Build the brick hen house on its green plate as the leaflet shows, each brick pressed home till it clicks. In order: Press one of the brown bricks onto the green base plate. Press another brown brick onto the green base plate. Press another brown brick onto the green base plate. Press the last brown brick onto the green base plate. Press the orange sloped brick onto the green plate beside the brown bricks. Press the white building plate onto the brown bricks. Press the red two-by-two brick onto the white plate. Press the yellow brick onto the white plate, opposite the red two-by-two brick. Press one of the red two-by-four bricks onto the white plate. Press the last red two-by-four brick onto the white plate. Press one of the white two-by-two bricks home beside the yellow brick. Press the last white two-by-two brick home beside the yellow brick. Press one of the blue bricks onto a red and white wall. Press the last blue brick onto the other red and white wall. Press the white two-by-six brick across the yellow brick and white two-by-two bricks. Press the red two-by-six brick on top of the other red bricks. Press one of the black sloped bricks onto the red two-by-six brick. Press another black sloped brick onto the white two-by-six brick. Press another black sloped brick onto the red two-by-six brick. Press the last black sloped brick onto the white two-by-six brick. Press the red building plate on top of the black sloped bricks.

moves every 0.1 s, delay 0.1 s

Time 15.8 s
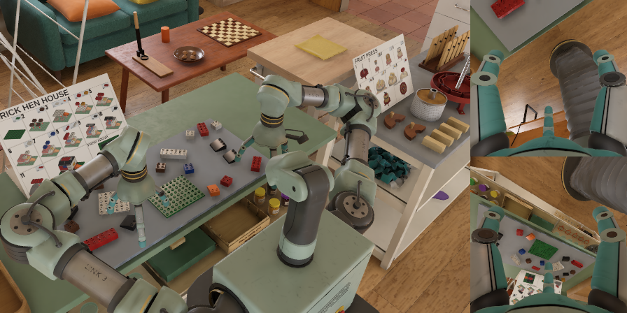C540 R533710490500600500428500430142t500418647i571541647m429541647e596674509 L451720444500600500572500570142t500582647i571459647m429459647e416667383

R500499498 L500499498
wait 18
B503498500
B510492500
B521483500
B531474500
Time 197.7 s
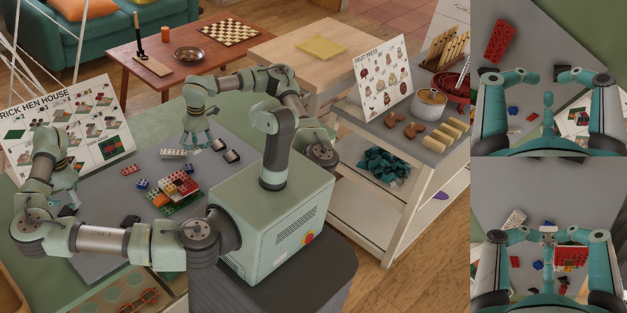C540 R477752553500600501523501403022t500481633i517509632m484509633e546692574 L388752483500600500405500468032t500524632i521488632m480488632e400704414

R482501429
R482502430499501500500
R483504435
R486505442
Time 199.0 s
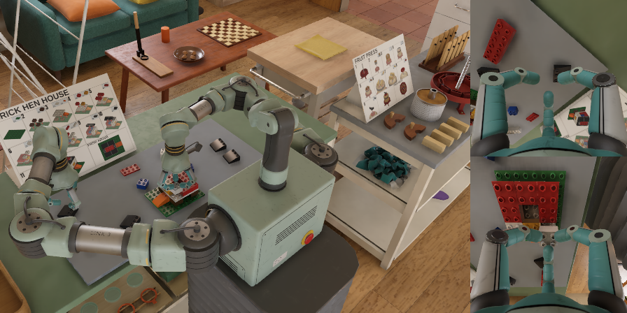C540 R466757511500600500522500403022t500481633i517509632m484509633e516698561 L388752483500600500405500468032t500524632i521488632m480488632e400704414

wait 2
R502499501
hold
R502499501
hold
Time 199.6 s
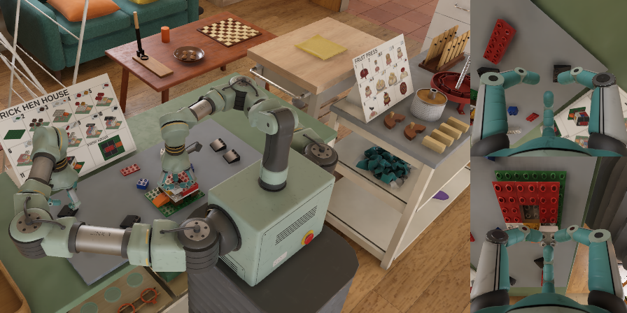C540 R466757512500600500522500403022t500481633i517509632m484509633e516698561 L388752483500600500405500468032t500524632i521488632m480488632e400704414

hold
R502500500
R502502499501500501500
R502505499
R502508499
R502510500
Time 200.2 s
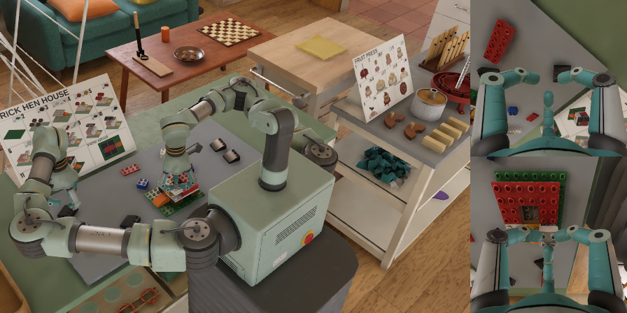C540 R466759511499600501522501403022t500481633i517509632m484509633e516699561 L388752483500600500405500468032t500524632i521488632m480488632e400704414

R502510500
R502508501
R502505500
hold
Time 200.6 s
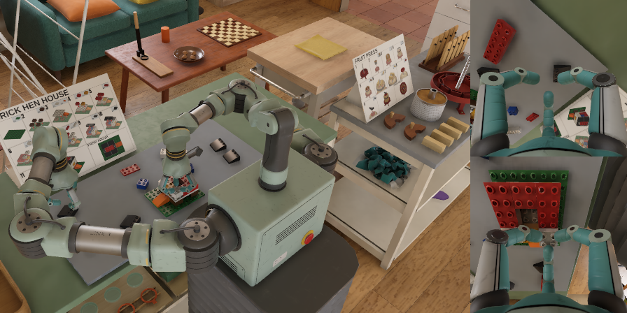C540 R466762512499600501522501403022t500481633i517509632m484509633e516701561 L388752483500600500405500468032t500524632i521488632m480488632e400704414

R501500500
hold
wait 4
R502499500500499499500
R501499500
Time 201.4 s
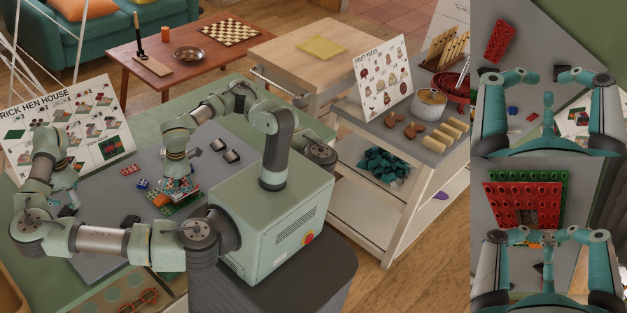C540 R466762512499600501522501403022t500481633i517509632m484509633e516701561 L388752483500600500405500468032t500524632i521488632m480488632e400704414

R501500500
hold
R502501500
Rm515492488
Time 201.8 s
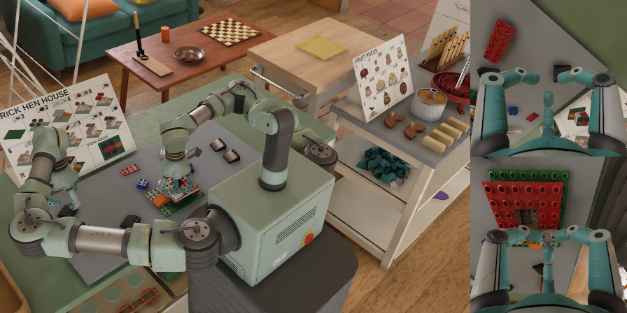C540 R466763512500600501523501403022t500481633i517509632m484509633e516701561 L388752483500600500405500468032t500524632i521488632m480488632e400704414

R502501500
hold
R501500500
hold
hold
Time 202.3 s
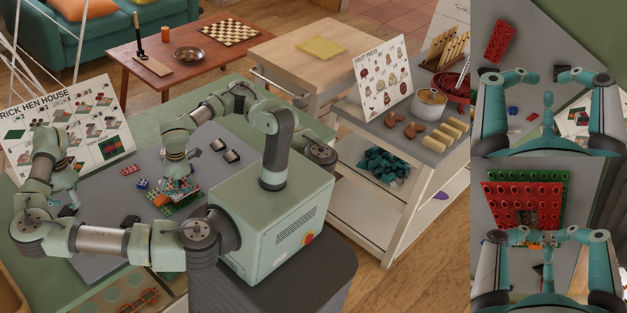C540 R466763512501600501523501403022t500480633i517509633m484509633e516702561 L388752483500600500405500468032t500524632i521488632m480488632e400704414

hold
Rt500508496i489494493m512494492
R501498500t500503499i496498498m504498498
Rt500499500i501500500m499500500
R501497500t500497500i502501500m498501500
R502495500
R502493499m498502500
R501493498i501501500
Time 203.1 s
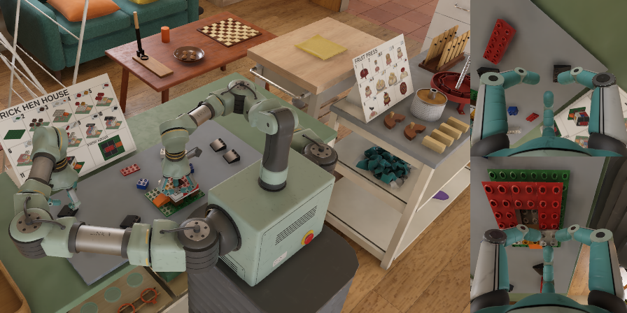C540 R466762512501600501523501403026t500478633i518510633m482510633e516701561 L388752483500600500405500468032t500524632i521488632m480488632e400704414

R500495497
hold
hold
hold
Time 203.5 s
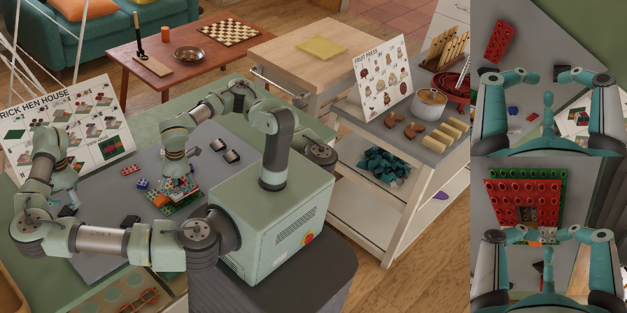C540 R466761511501600501523501403028t500478633i519510633m481511633e515700560 L388752483500600500405500468032t500524632i521488632m480488632e400704414

hold
R502499500t500506500i495498500m505497500
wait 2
Rt500504500i496497500m505497500
Rt500504500i496497500m505497500
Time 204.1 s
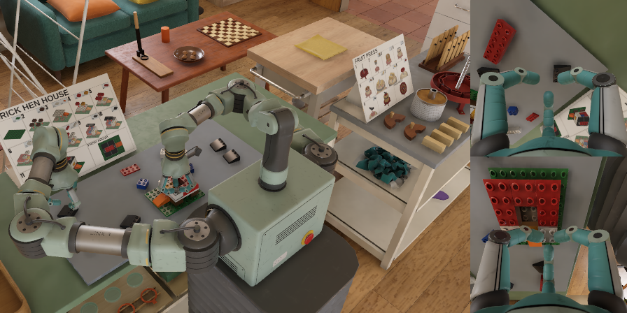C540 R466761511500600501523501403018t500483633i515509633m485509633e515700560 L388752483500600500405500468032t500524632i521488632m480488632e400704414

Rt500504500i496497500m505497500
Rt500505500i495498500m505497500
Rt500505500i495498500m505497500
Rt500505500i495498500m505497500
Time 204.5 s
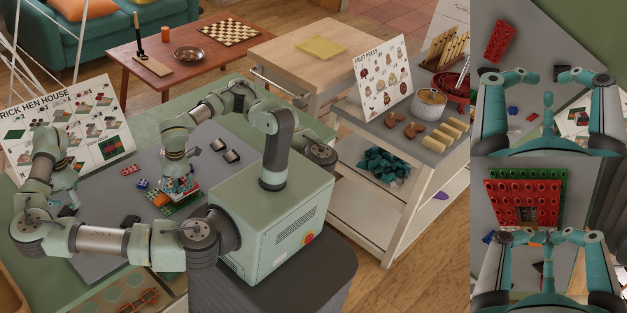C540 R466761511500600501523501403006t500489633i510505633m491505633e515700560 L388752483500600500405500468032t500524632i521488632m480488632e400704414

Rt500505499i495497499m504497499
Rt500501499i499499499m502499498
Rt500503498i496498497m505497496
R501500500i496498497
hold
R501502500
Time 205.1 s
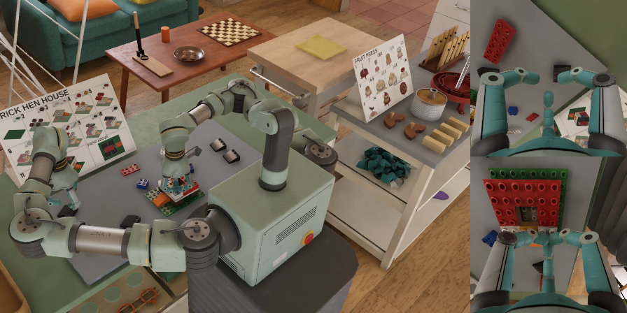C540 R466761511500600501523501403000t500492633i507504633m494504633e515700560 L388752483500600500405500468032t500524632i521488632m480488632e400704414

R502504500
R502508500
R502510500
R502511500t500506496i492496495m508495494
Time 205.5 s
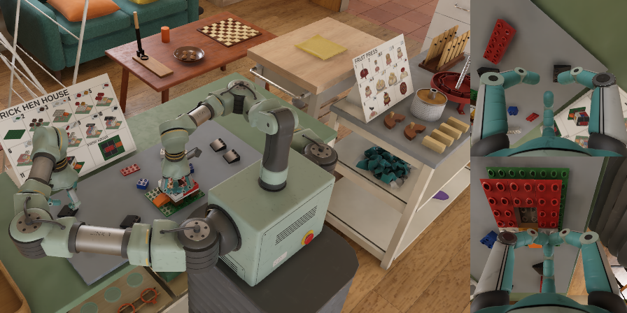C540 R466763511500600501523501403000t500492633i507504633m494504633e515701560 L388752483500600500405500468032t500524632i521488632m480488632e400704414

R502513500t500513491i484490486m517490485
R502513500t500519485i477486476m524486475
R502513500
hold
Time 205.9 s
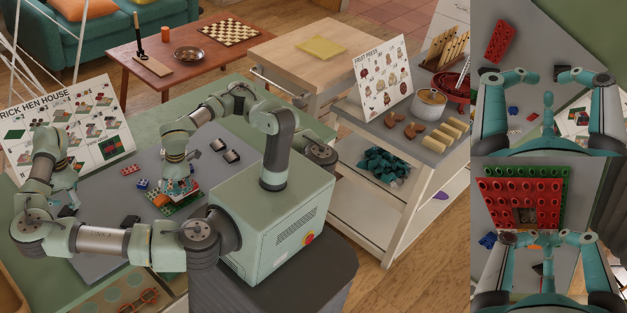C540 R466764511500600501523501403000t500494631i506503631m495503631e515702561 L388752483500600500405500468032t500524632i521488632m480488632e400704414

hold
R503511501
R503508501
R503505501
R503501501
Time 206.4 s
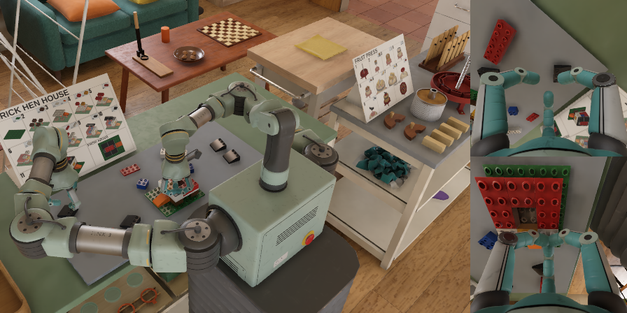C540 R466764511500600500523500403000t500494631i506504631m495503631e515703561 L388752483500600500405500468032t500524632i521488632m480488632e400704415

R503497500
R503492500
R502489500
R502486500t500517485i477487476m524486475
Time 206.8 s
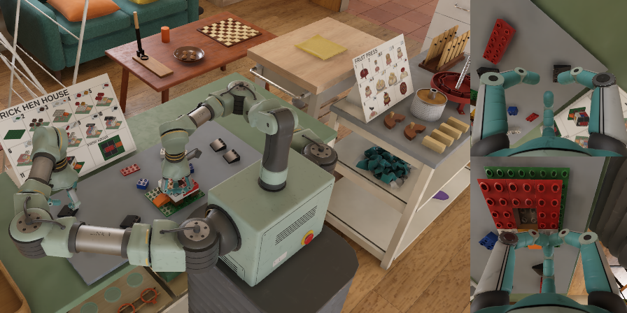C540 R466763511500600501523500403000t500494632i506503632m495503632e515702561 L388753483500600500405500468032t500524632i521488632m480488632e400704415

R501489499t500516486i479488478m522488477
Rt500512490i484490484m518490483
Rt500508493i488492489m513493488
Rt500503496i494495494m508497493
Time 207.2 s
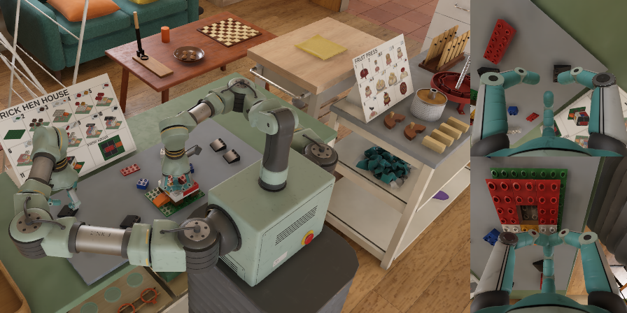C540 R466760511500600501523501403000t500494632i506503632m495503632e515699560 L388752483500600500405500468032t500524632i521488632m480488632e400704414

Rt500499499i499499498m503500498
R502499500t500499500i500499499m502501499
R503496503500501500500t500498500i501500500m500502499
R503492507500503500500t500492501i507503501m494505500
R504489517500506500500t500485502i514507501m486509500
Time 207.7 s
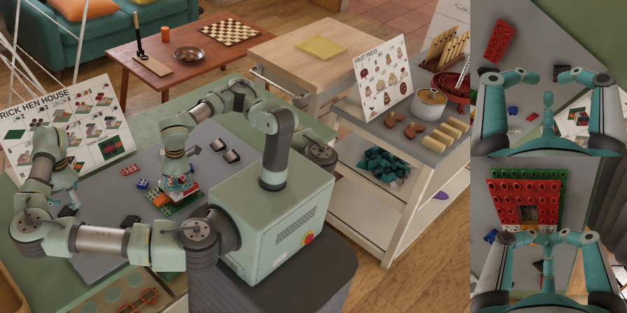C540 R466760511501600501523501403000t500491632i507503632m494504632e515699560 L388752483500600500405500468032t500524632i521488632m480488632e400704414

R506490528500510500500t500485501i514508501m485509501
R509493541500513500500
R511497551500516500500
R512501557500517501500t500500499i501502500m498500500
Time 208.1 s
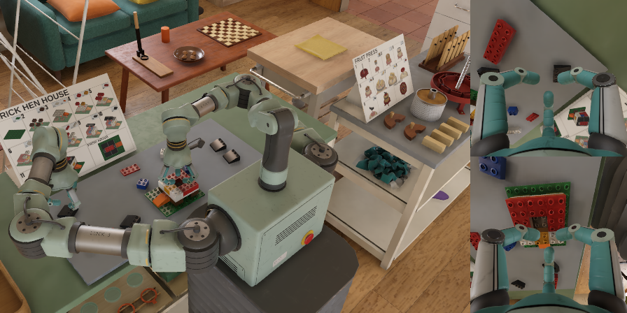C540 R468757522501600501511500401033t500475633i521511633m479513633e524697566 L388752483500600500405500468032t500524632i521488632m480488632e400704414

R512505559500518501500
R512510556500516501500t500501500m500499500
R510514550500515500500
R508517539500512500500t500501500i499500500m501499500
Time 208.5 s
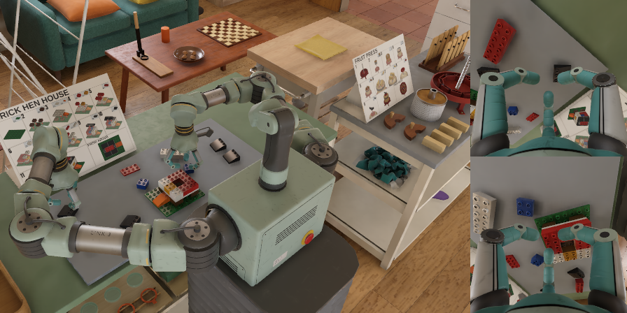C540 R471759542500600500490500400034t500475632i522512633m478513633e536700572 L388752483500600500405500468032t500524632i521488632m480488632e400704414

R506518527500510500500
R504516516500506500500
R502510507
R502505502
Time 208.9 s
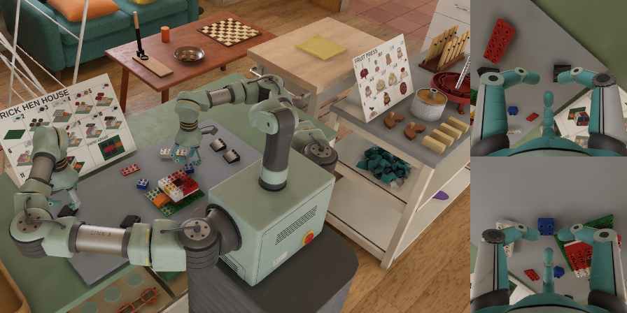C540 R473765551500600499479500402032t500476632i521512633m479512633e540703573 L388752483500600500405500468032t500524632i521488632m480488632e400704414

R502501499501501500500
hold
hold
hold
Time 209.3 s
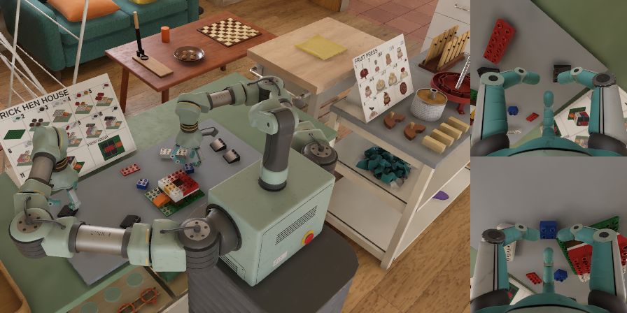C540 R473766551500600500478500402032t500476632i521512633m479512633e540704573 L388752483500600500405500468032t500524632i521488632m480488632e400704414

R501505500
R501511500500500501500
R502515500
R502512500
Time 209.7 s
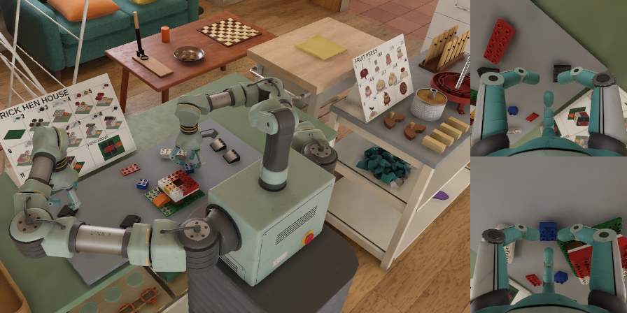C540 R473769552500600500478500402032t500476632i521512633m479512633e540705573 L388752483500600500405500468032t500524632i521488632m480488632e400704414

R502508500
R501505500
hold
hold
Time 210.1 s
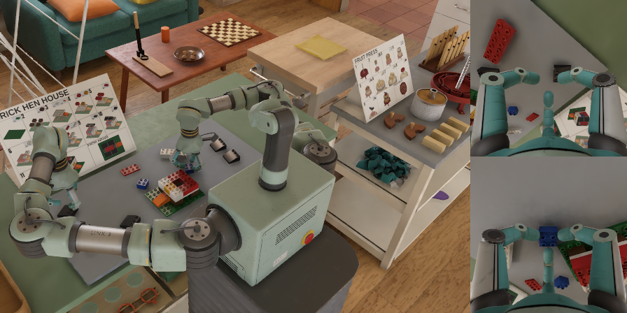C540 R473772552500600500478500402032t500476632i521512633m479512633e540708574 L388752483500600500405500468032t500524632i521488632m480488632e400704414

hold
Rt500504500i496498500m504498500
R501500499
Rt500504500i496497500m504497500
Rt500503500i496497500m504497500
